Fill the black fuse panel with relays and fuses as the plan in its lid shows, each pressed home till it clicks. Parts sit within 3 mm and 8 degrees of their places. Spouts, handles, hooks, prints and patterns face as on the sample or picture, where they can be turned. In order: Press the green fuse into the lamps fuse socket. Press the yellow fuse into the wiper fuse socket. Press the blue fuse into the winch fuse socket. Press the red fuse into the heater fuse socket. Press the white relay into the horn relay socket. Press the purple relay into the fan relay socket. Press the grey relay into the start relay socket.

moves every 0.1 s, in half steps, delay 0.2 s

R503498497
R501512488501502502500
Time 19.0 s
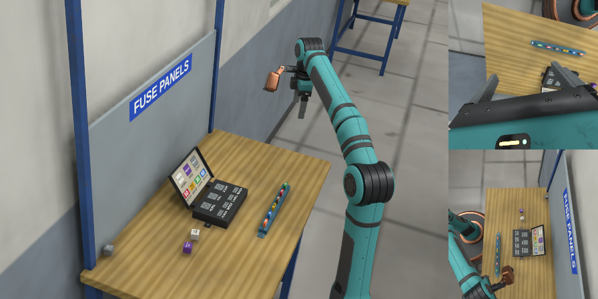C534 R587740680500600500502500400110

R500534476500504504489
R499564459500510509500
R495590445500516515460
R494608439503524521464
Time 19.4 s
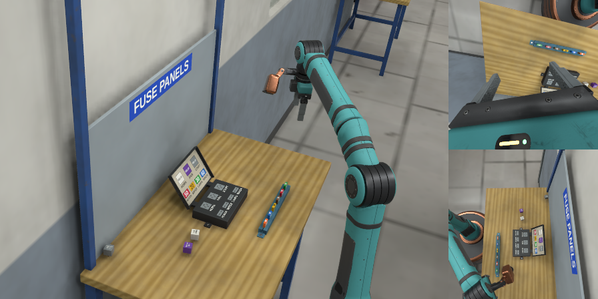C534 R586744678499600500501500400099

R492618438503528525460
R493622442503530525500
R491624447503530527500
R494624452505530526500
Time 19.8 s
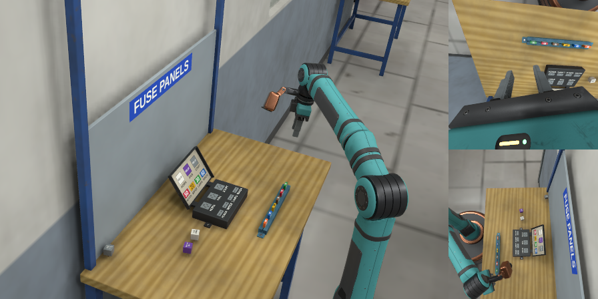C534 R585761669488599502488500401038

R494626457507530525500
R495622465508528523500
R495618474507526521500
R499602483506520517500
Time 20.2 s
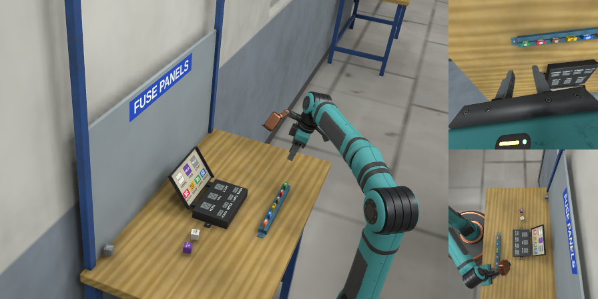C534 R584782661474596508472500404038

R500582489505512511500
R502554495502506505500
hold
hold
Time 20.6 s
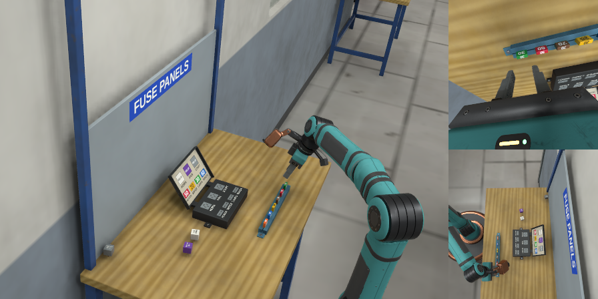C534 R583799659467593514461500408038

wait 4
R503496497
R505494496
hold
hold
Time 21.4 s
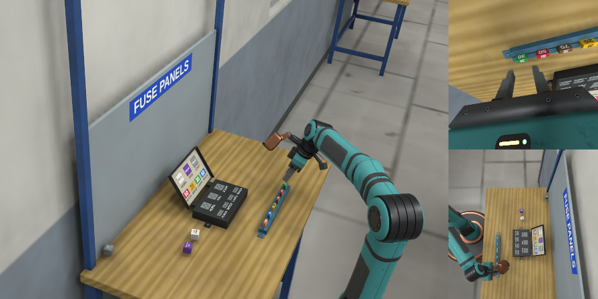C534 R583801659467593514461500408038

hold
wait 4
R501524497
R501548497
R499558498
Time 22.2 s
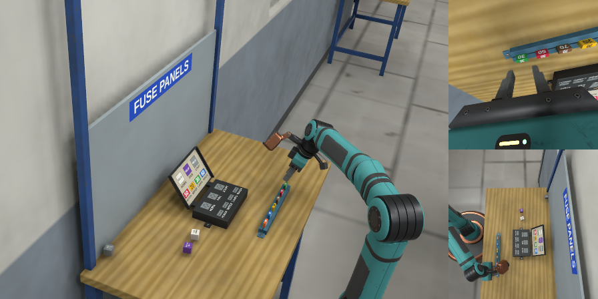C534 R583801658467593514461500408038

R499550498
R501534497
R503522497
R503512497
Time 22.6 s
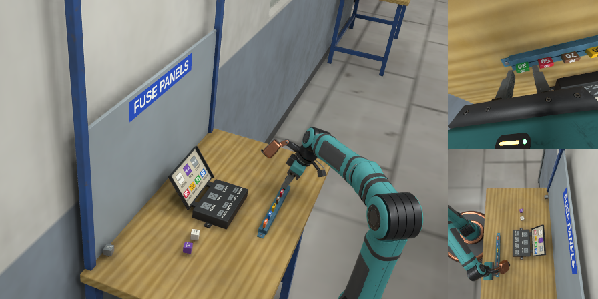C534 R583810658467593514461500408038

R502506499
R502502499
hold
R502498499502500499463
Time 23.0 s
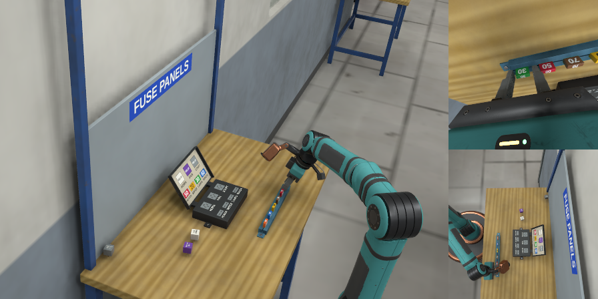C534 R583812658467593514461500408038

hold
hold
hold
hold
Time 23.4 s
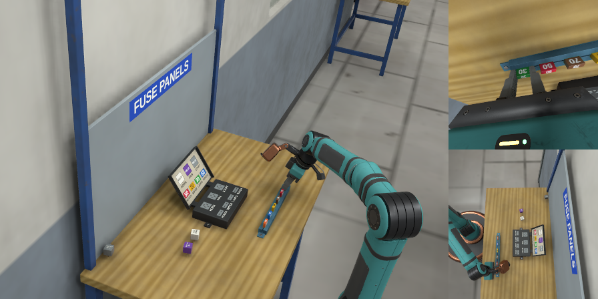C534 R583812658467593515461501408026

hold
R503470497
R498442495
R472422482
R439422466
R406436453
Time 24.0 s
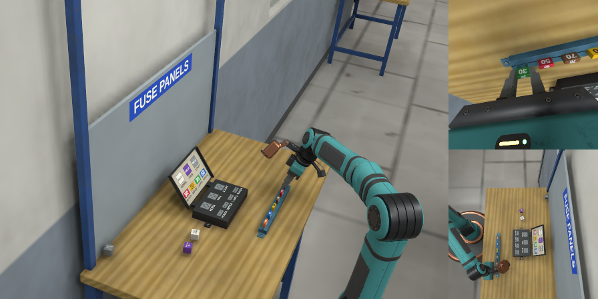C534 R583807658467593515461501408026

R384454443
R373472437
R369484434
R368492432
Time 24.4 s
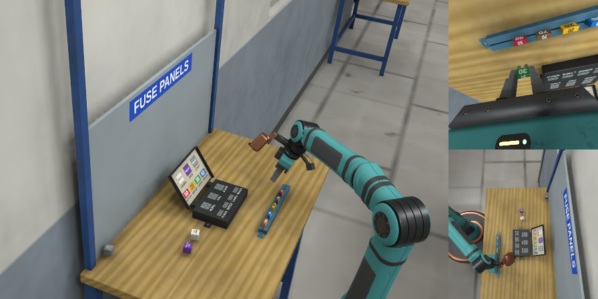C534 R570798652468594515461501408026

R369500434
R373510437
R383518441
R408526452
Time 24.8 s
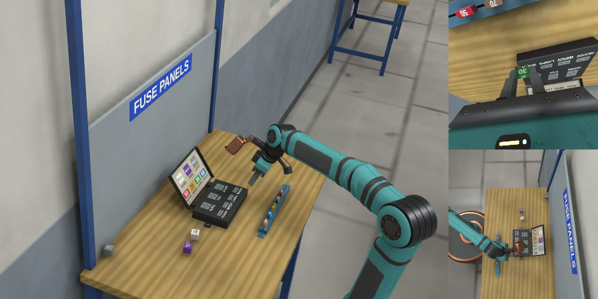C534 R546797641468594515461501408026

R436530465
R465526481
hold
hold
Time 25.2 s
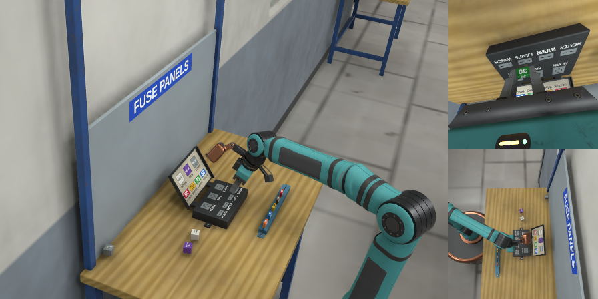C534 R531801634468594515461501408026

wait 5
R502502499
R503508501
R503512501
R503512501
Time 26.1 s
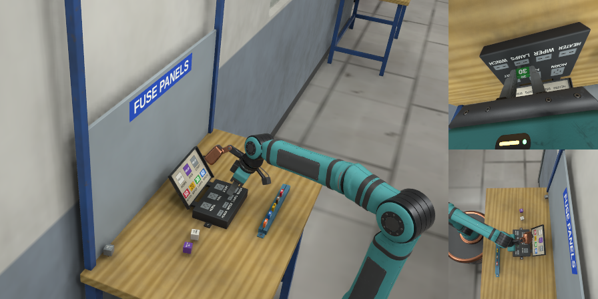C534 R530803633467593514461501408026

R502512499
R502512499
hold
hold
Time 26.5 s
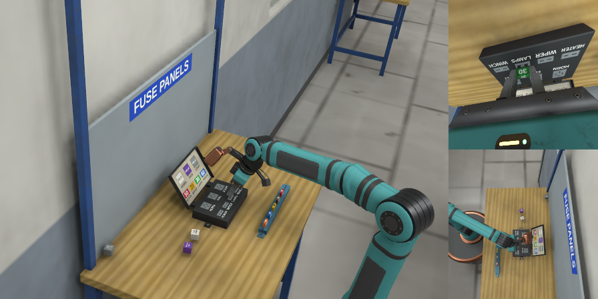C534 R530805634467593514461501408026

hold
R502502499
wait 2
R502510499
R502518499
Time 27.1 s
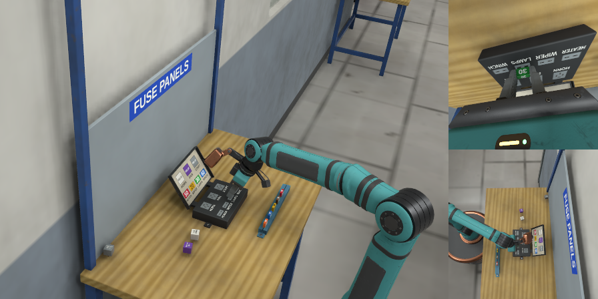C534 R530806633467593514461500408026

R500524500
R498528501
R498528501
R496528502
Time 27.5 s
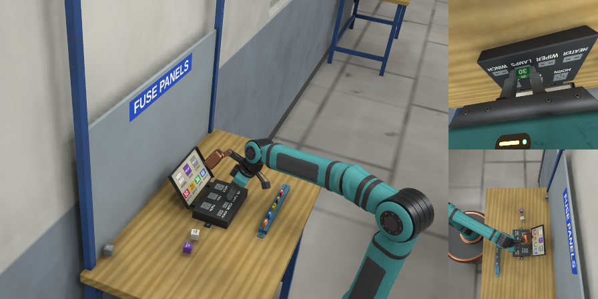C534 R530808633467593515461501408026

R496530502
R496528502499500498500
R498518501
R500506500
R502500499
R502494499
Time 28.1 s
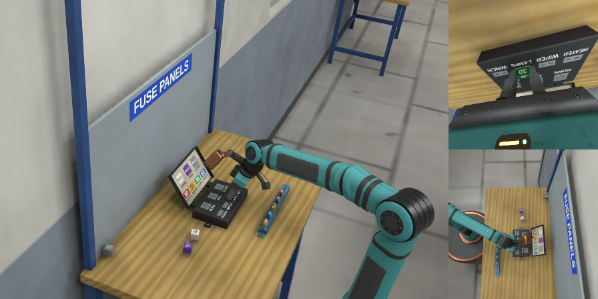C534 R530808633466593514461500408026

hold
hold
hold
R502494499501500502511
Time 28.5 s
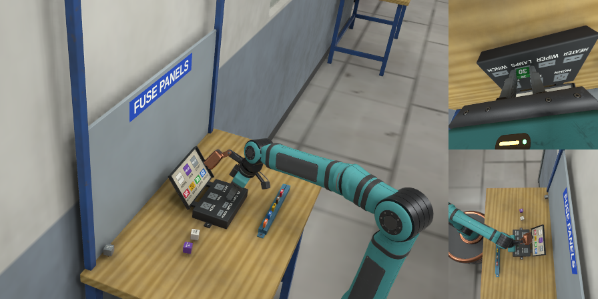C534 R530808633467593514461500408026

hold
hold
hold
R503484497
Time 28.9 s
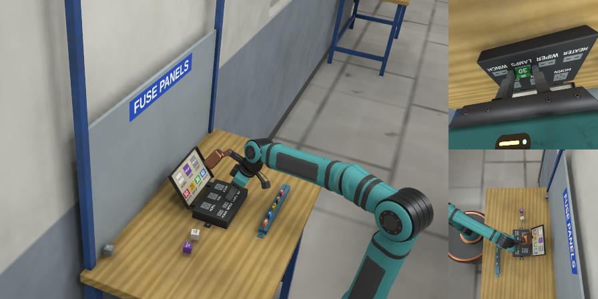C534 R530807633467593514461500408037

R503460497
R519444494
R550444488
R584458482499500498500
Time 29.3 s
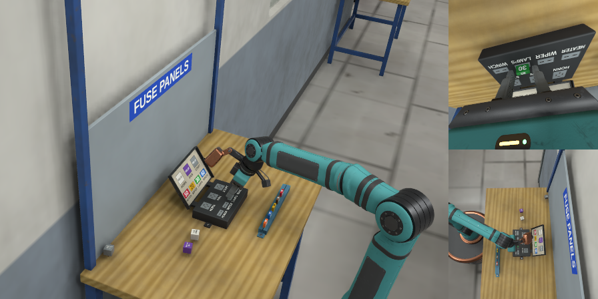C534 R530804633467593514461500408037

R610474476
R622490473
R628502473499500498500
R622510473
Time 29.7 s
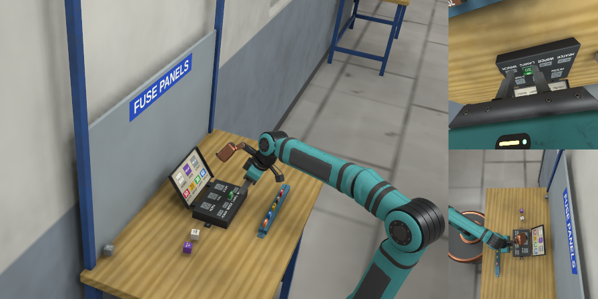C534 R543798631467593514461500408037

R614520475498500496500
R592526480
R566532485
R540530491
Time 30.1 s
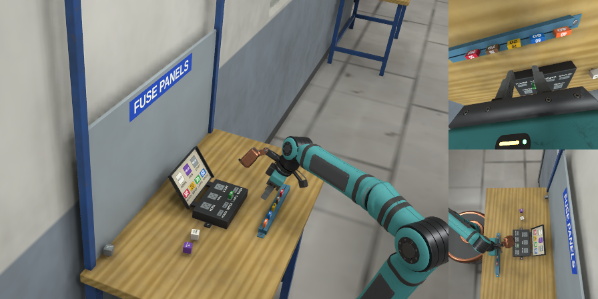C534 R562800627468594513461500408037

R520518495
R510508498
hold
hold
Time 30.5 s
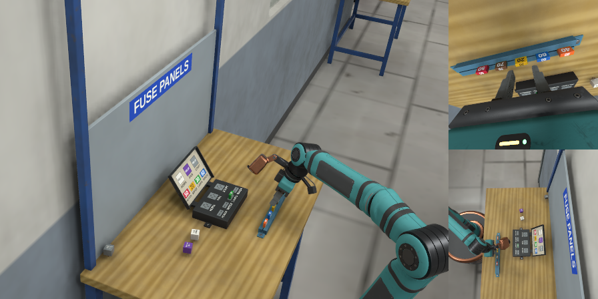C534 R569804625468594513461500408037

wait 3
R501498502
hold
hold
R503512501
R503524501
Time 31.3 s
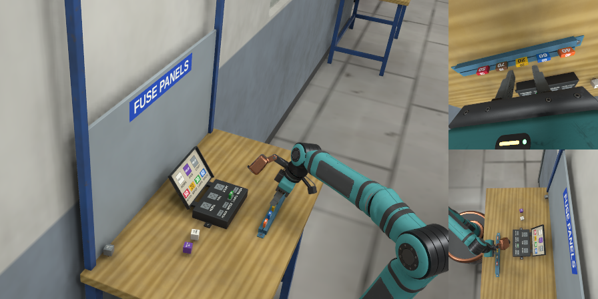C534 R569804625469594513461500408037

R503536501
R503536501502500499500
R502532499
R502522499
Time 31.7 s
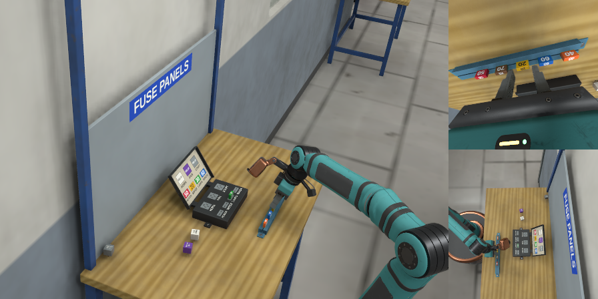C534 R569808626469594513461500408037

R502514499
hold
hold
hold
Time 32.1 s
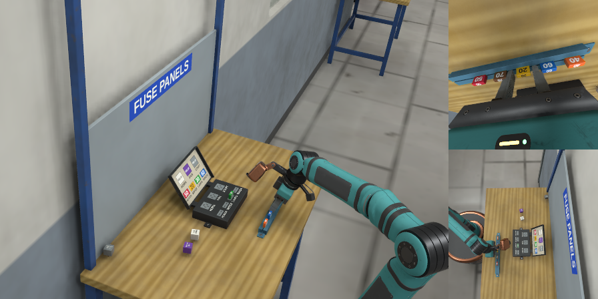C534 R569812625469594514461501408037

R503498501500500500463
hold
hold
hold
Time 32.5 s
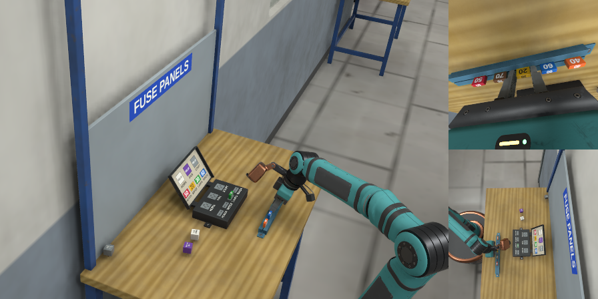C534 R569812625469594514461501408027

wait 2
R502474499
R495450498
R470430496
R438426495
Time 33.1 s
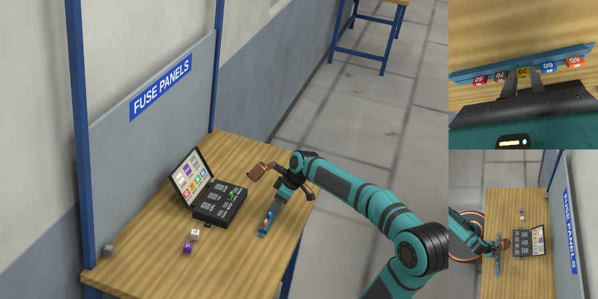C534 R569811626469594514461501408026

R404440491
R381456490
R367474488
R363488488
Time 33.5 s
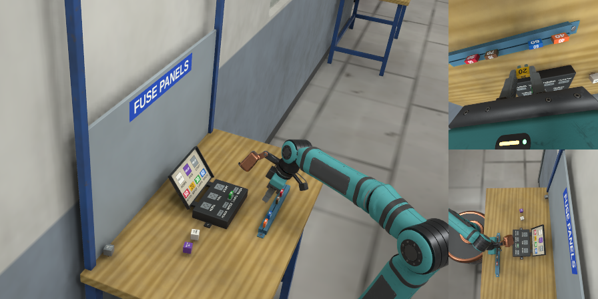C534 R559800625470594514461501408026

R365500489
R377510490
R404520491
R433526493
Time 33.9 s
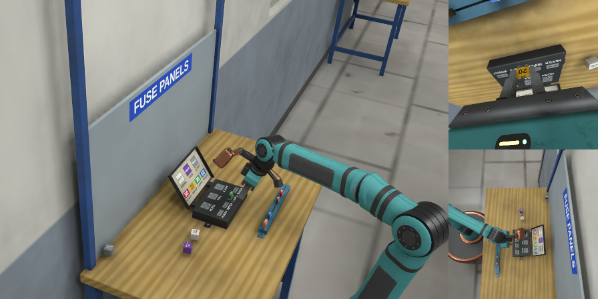C534 R537799623470594514461501408026

R464522494
hold
hold
hold
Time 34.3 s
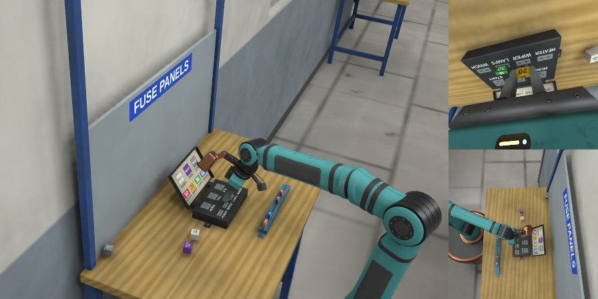C534 R525802622469594514461501408026

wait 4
R502502499
R502506499
R502510499
R502512499
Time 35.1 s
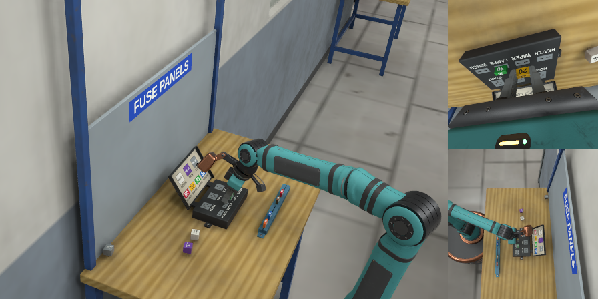C534 R525803622469594514461500408026

R502512499
R502512499
hold
hold
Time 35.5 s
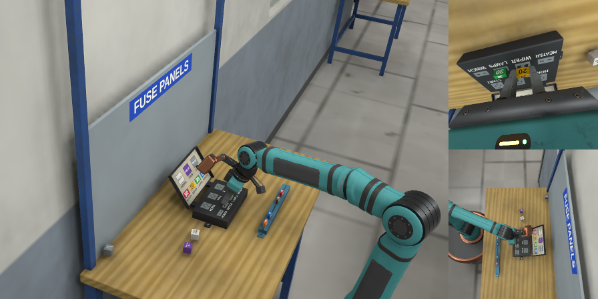C534 R525805622469594514461500408026

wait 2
R502512499
R502520499
R500526500
R500528500
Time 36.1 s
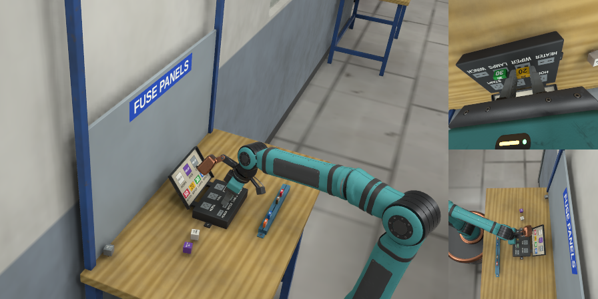C534 R525806622469594514461500408026

R498530501
R498528501
R498530501
R498528501
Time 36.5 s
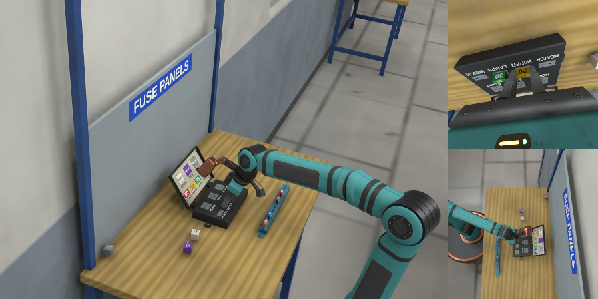C534 R525808622468594514461501408026

R500518500
R502506499
R502500499
R502494499
hold
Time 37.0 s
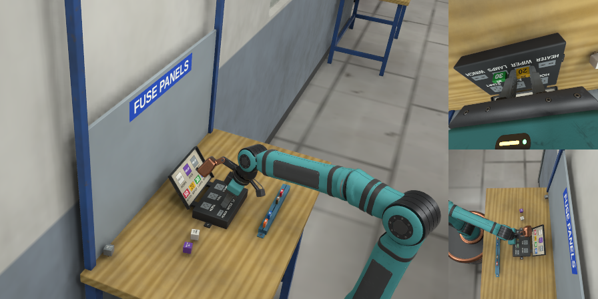C534 R525808622469594514461501408026

hold
R504492498
hold
hold
R504492498498500501511
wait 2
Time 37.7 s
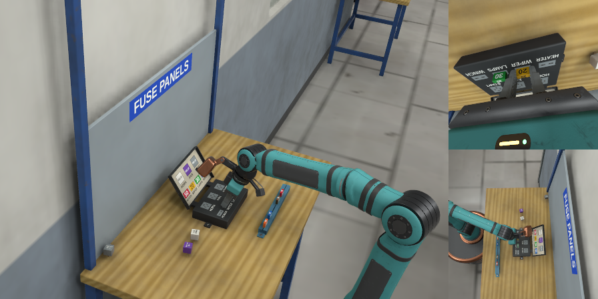C534 R525808622469594514461500408026

hold
hold
R502498499
R500486500
